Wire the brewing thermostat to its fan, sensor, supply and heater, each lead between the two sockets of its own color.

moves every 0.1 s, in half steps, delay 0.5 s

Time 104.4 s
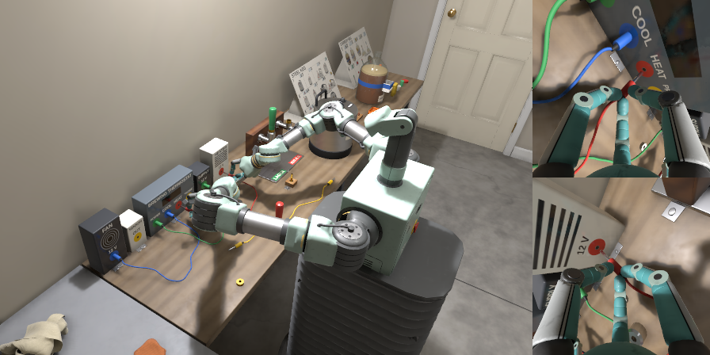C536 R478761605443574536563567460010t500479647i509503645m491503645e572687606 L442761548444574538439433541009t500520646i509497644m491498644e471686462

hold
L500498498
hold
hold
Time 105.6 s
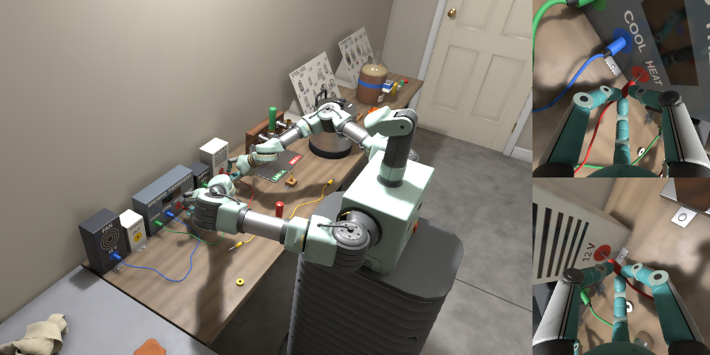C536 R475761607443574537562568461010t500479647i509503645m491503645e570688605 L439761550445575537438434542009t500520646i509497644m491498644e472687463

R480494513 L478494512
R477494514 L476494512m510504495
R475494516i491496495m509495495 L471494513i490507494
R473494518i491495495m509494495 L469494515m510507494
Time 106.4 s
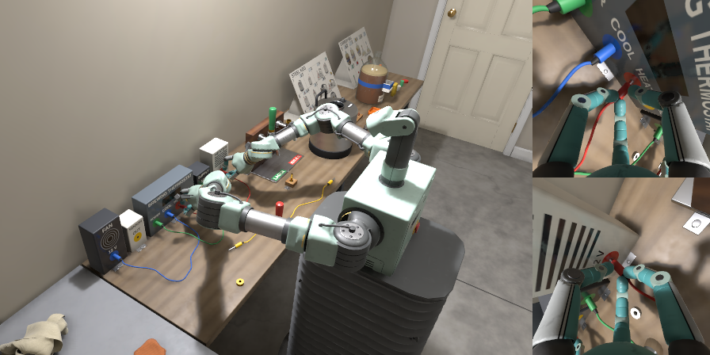C536 R471760610443574536562567460013t500479647i509507645m492507646e567688603 L435760552446575537438434542013t500520646i508491644m491492645e473688466

R504502499 L503502496
R509502497 L505502495
R507500497 L505500495
hold
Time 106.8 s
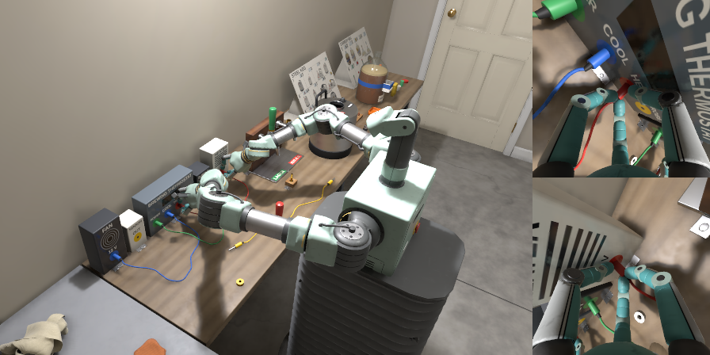C536 R469760611444574536563567460015t500479647i509509646m492509646e565688602 L433760554446576537437434542014t500520646i508490645m491491645e473689468

hold
R502496500
R502496500
Rm509497496
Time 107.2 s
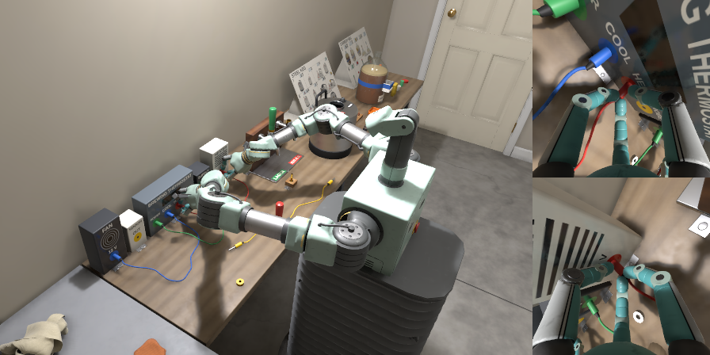C536 R469761610443574536562567460012t500479647i509506645m492506645e566688602 L434761553446575537438434542011t500520646i508493645m491494645e473689467

Rt500501500i509505502m491505501 Li509495502m491494502
Ri511506502m488506501 L500496498i512494502m489493502
R504494499i511507502m487507501 L503494496i513494502m488492502
R509490495i505503501m494503501 L507490493i506497501m495497501
R518480491i500501500m500500501 L514482490i500500501m500500501
R535466486500506500500i498499500 L527466482500496500500i497501500m502502500
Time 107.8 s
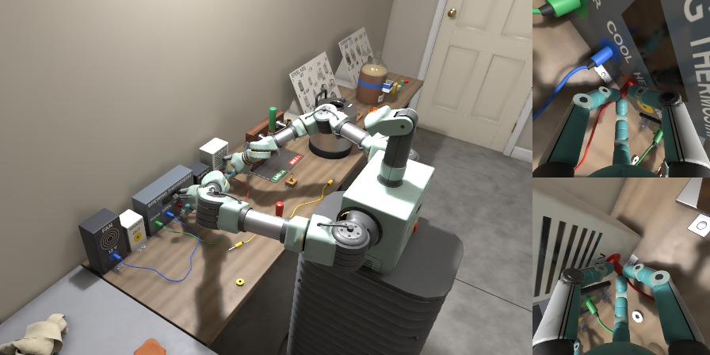C536 R470761610443574536562568461011t500479647i509505645m492505645e566688603 L434761553445575537438434542010t500520646i508495645m491495645e473689466

R554452481500512500500m502499500e524462514 L544452477500490500500
R577442477500526500500e528448515 L560440470500480500500
R595438478500538500500e525440510 L571438465500468500500e509436518
R607444480498554500500 L575442464500456500500
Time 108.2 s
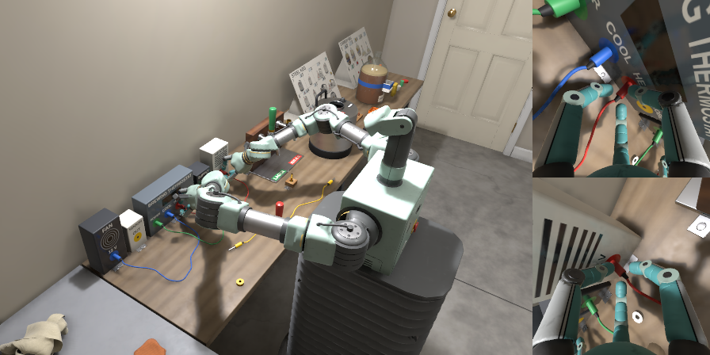C536 R470760610443574537562568461028t500480647i519511647m480511646e567688603 L434760553445575537438434542028t500520646i520489647m480488647e473688466

R612450484498566498500 L575450464500448500500
R621460492498572498500 L571458461498444498500
R626466501498574498500 L568466455498442498500
R636474511498576498500 L564474448498440498500
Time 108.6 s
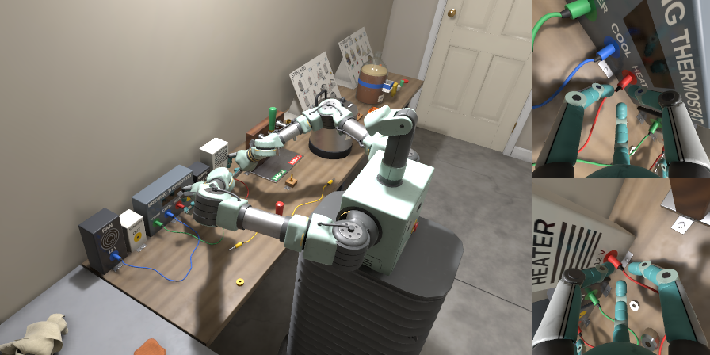C536 R476754608445573540560568457025t500480647i518511647m482510647e571683605 L439755550444575535436434539024t500520646i518490647m482490647e472683464

R641478518498576498500 L562478444498440500500
R646484523498576498500 L560484443500440500500
R648488523498576498500e534478512 L560488443500440500500
R647494521498576498500 L564494448500440498500
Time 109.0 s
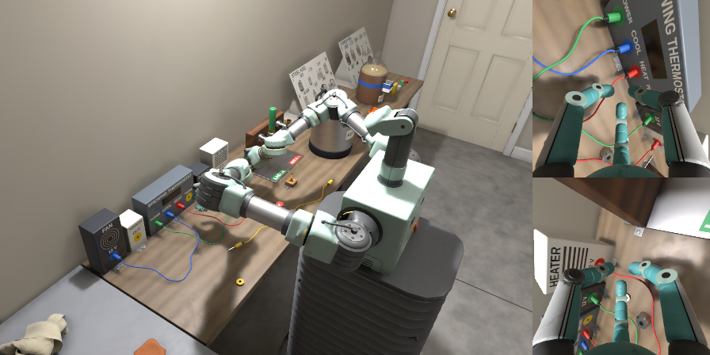C536 R494747606459574554544567440025t500480647i517510647m482510647e573674606 L450747544437575521429434522024t500520646i517490647m482490647e475673469

R645498516498578498500 L565498452500440498500
R642504512498578500500 L568504459500440498500
R639510507498576500500 L570510467500440498500
R636520501498568500500 L575520474500446498500
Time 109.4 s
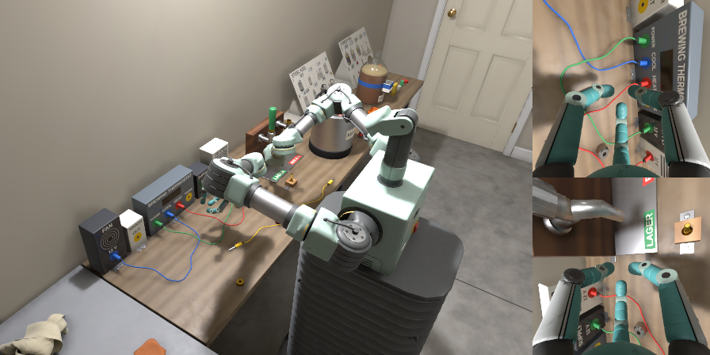C536 R515743609484575564518566427025t500480647i517510647m482510647e577669607 L460743536434575499425434499024t500520646i517490647m482490647e479668476

R635530494498556500500 L582530481500454498500
R630546486498542500500 L585548488500468500500
R625560483500528500500 L586562494500480500500
R607574482 L576574497500490500500
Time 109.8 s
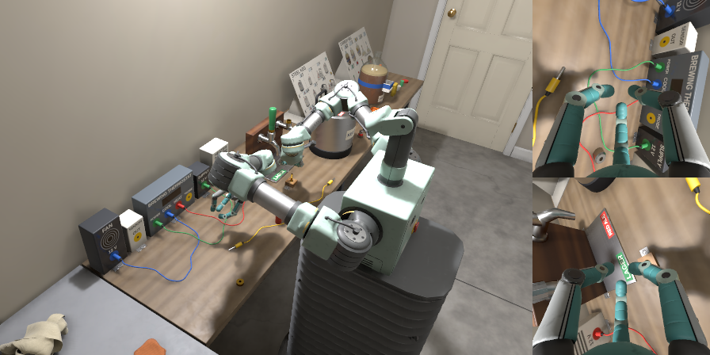C536 R539743612510576564487565425025t500480647i517510647m482510647e584667609 L470743527438576479428435475024t500520646i517490647m482490647e482667481

R586578484500506498500 L559578498
R559568490 L539570496
R537552494 L521554497
R519530497 L509532495
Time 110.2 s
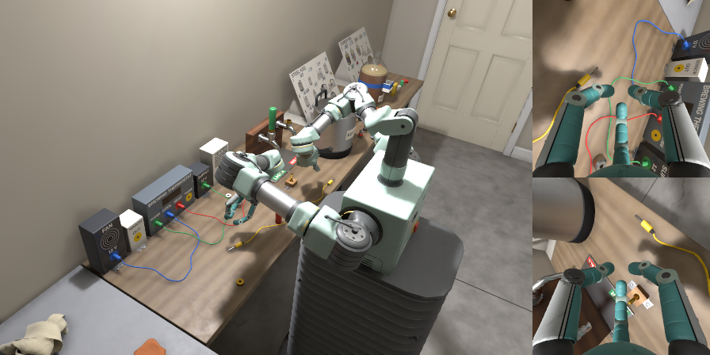C536 R560748611530577557463564433025t500480647i517510647m482510647e595671613 L482747524447576464437436456024t500520646i517490647m482490647e486671488

hold
L503504496
hold
hold
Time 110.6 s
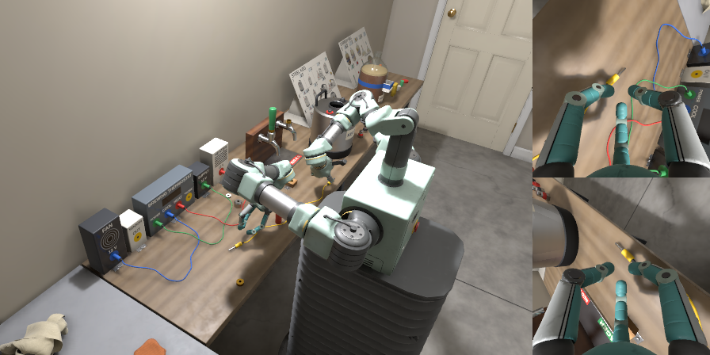C536 R575760609534576555459564435025t500480647i517510647m482510647e602680616 L492759524448576461439435454024t500520646i517490647m482490647e489681494

hold
R502502500500504500500 L497504495500498500500
R501510504500506500500 L491510492500496500500
R502520511500510500500 L484520485500492500500
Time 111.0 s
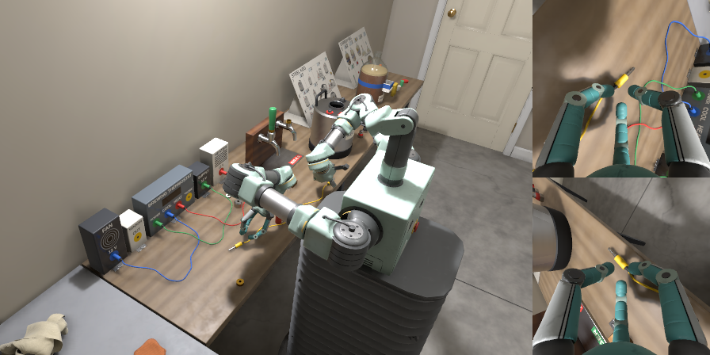C536 R578764609534576554459564435025t500480647i517510647m482510647e603683616 L493764523448576461439435454024t500520646i517490647m482490647e490685494

R504526515500512500500 L481526483500492498500
R504526515500512500500 L483528483500492498500
R504524511 L486526487
R503522507 L491522490
R504518503 L495520493
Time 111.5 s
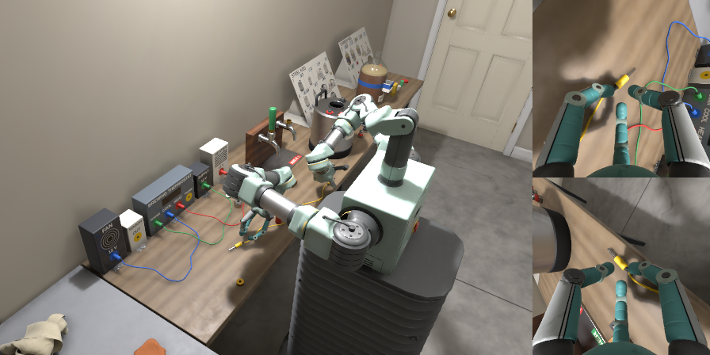C536 R578765610535577554458564436025t500480647i517510647m482510647e603683616 L493765523449576461440435453024t500520646i517490647m482490647e490686494

R504514501 L497516493
R502510500 L499512496
Lm500498500
Li501497501
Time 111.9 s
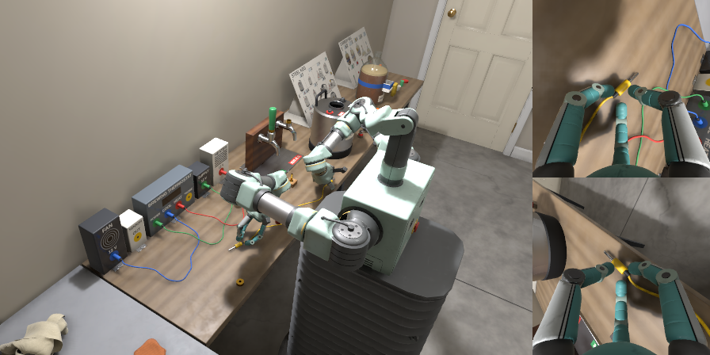C536 R578769612539577551455564438025t500480647i517510647m482510647e604686616 L490769521451577459441436451024t500520646i517490647m482490647e488689492

R502506500500500500500i501504501m500504501
Rm499505502 Li502495502m499495502
Ri501506502 Li502494502m499494502
R504504501m498506502
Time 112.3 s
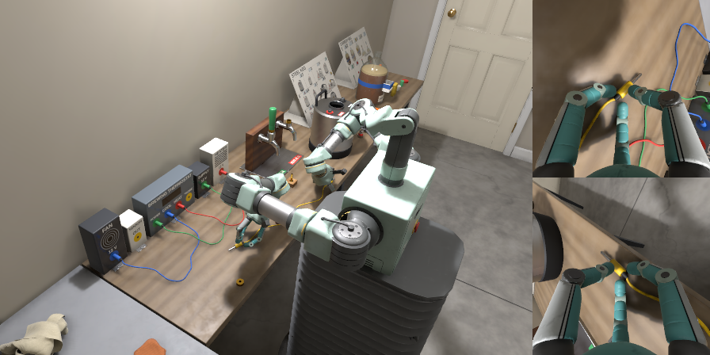C536 R578771612538577551454564438022t500480647i517508646m483508646e604688616 L490771521451577459441436451021t500520646i516493646m483493646e488691492

Ri501507503m498507503 Li490503500m511504500
Ri502508503m498508503 Li480509490m520509490
Ri502509503 Li481508490m518508491
Rm497509503 Li488504493m512504493
Ri502510503 Li490500496m511500496
Ri502511503m497510503
Rm496511503 Lm510500496
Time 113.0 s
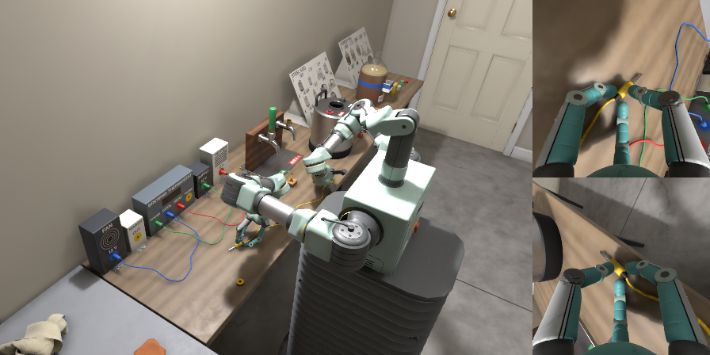C536 R578772612538577551454564439021t500480647i517506645m484507645e604688616 L490772521451577459441436451019t500520646i515494646m485494646e488691492

Ri502512502
Rm496511503 Lm510501495
Ri503512502m496512503
Ri503513503
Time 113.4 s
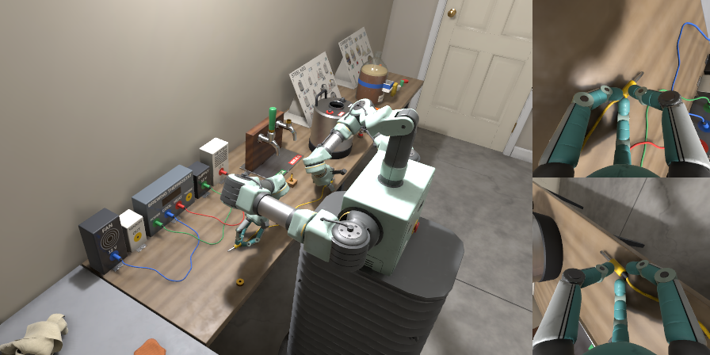C536 R578771612538577551454564439021t500480647i517507646m484507646e604688616 L489772520451577459441436451009t500520646i509499643m491499643e488692492

Rm495512504 L500498498
Ri503513503
Ri503514503m494513504
hold
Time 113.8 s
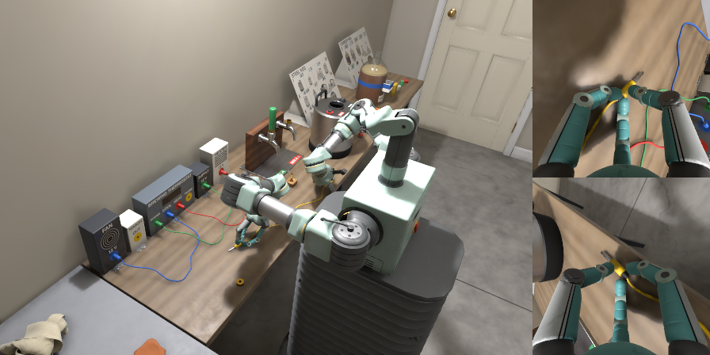C536 R578771613538577552454564439022t500480647i517508646m484508646e604688616 L489772520451577459441436451009t500520646i509498644m491498644e488692492

Ri493498501m507498501
Ri481490492m519490491
Ri481491491
Ri489495495m512494494
Ri489500496m511498495
Ri488499496m512498495
Rm512497495
hold
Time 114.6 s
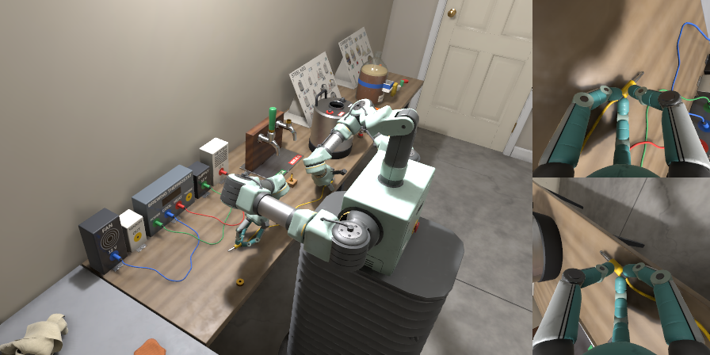C536 R579772613538577551454564438010t500480647i510503645m492503644e604688616 L489772520451577459441436451009t500520646i509498644m491498644e488692492

hold
hold
R500492498 L505492495
R502484498 L512484492
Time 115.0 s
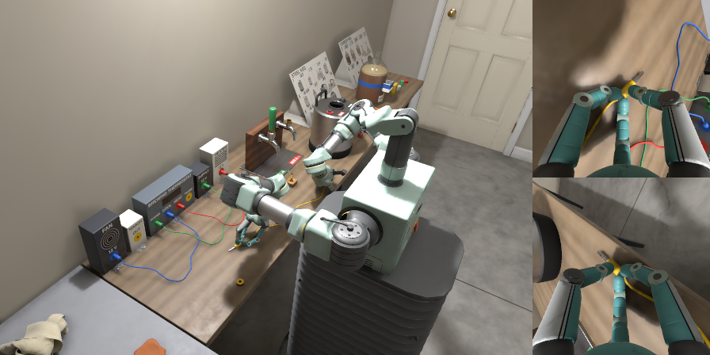C536 R579772613539577551454564438009t500479647i509502645m492502644e604689616 L489772520451577459441436451009t500520646i509498644m491498644e488692492

R503468496 L525468482
R505452495 L541454472
R505436493 L562438460
R507424493 L580424449
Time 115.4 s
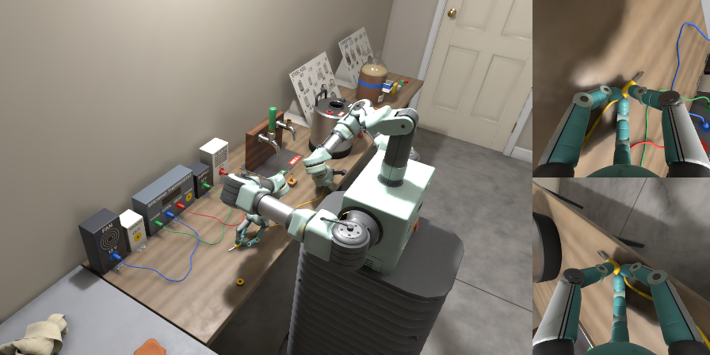C536 R579772613538577551454564438009t500480647i509501645m492501645e604689616 L489772520451577459441436451009t500520646i509498644m491498644e488692492

R509414493 L591414440
R509404493 L594406439
R507394493 L582394445
R499384492e516422491 L561384451
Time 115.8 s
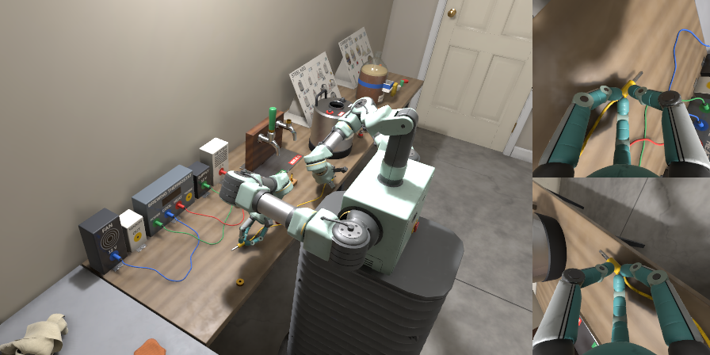C536 R579768613538577551454564438009t500480647i509502645m492501645e605686616 L493768518451577459441436451009t500520646i509498644m491498644e487689491

R483378491 L523378459
R464378488 L484380465
R434392481500498500500 L441394466498500500500
R409410474500496500500 L407412464498502500500
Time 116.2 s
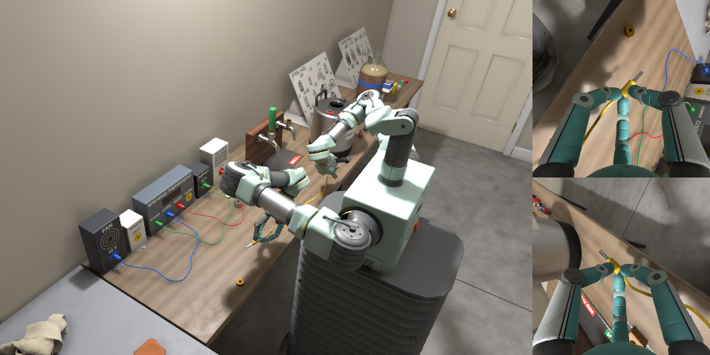C536 R580755612538577551454564438009t500480647i509502645m492501645e609679617 L507755510451577459441436451009t500520646i509498644m491498644e487681492

R384434466500486498500 L383436460498510500500
R371454460502478498500 L369454460500518502500
R362470454502464498500 L365470461500530502500
R358480450502456500500 L364480465500536502500
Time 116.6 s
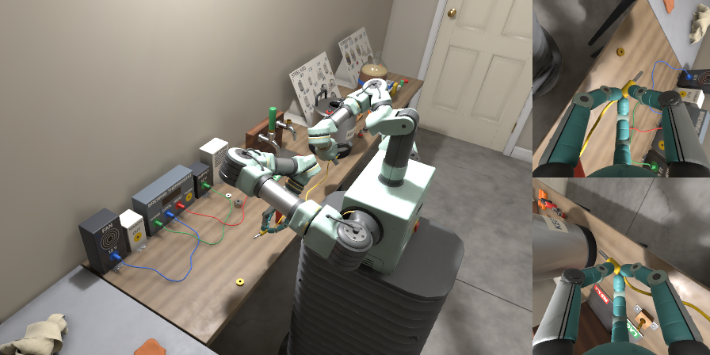C536 R577737611538577551454564438009t500480647i509502645m492501645e610666615 L510737503451577459441436451009t500520646i509498644m491498644e487669489

R359488446502450500500 L371488470500540502500
R358494441502448500500 L376492475499542504500
R360500440502450500500 L383498482499542504500
R360504438500452500500 L387502487499540504500
